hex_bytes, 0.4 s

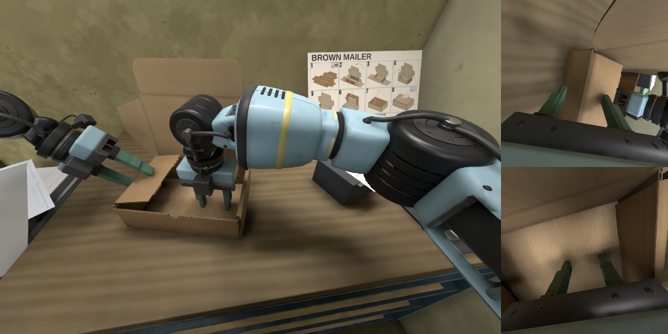R -83 339 273, 0 100 0, 99 0 -14, 50. L -252 276 298, 62 76 17, 78 -62 -10, 65. Base. Head -1 40. Camera 353, 0 64 77, 100 0 0

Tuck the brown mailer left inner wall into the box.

8008008008008008008BF7D9855897AB78C18B881B800800800800800
